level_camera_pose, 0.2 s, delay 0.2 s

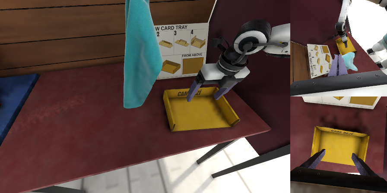R 242 372 323, -2 99 15, 100 0 9, 110. L -8 15 327, 58 80 16, -13 29 -95, 3. Base. Head 0 49. Camera 495, 0 75 66, 100 0 0
R560593331498599515600500509110 L498504332558580516487529405003 B500500500 E500500

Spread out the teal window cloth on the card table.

L487513331558581506483520403000
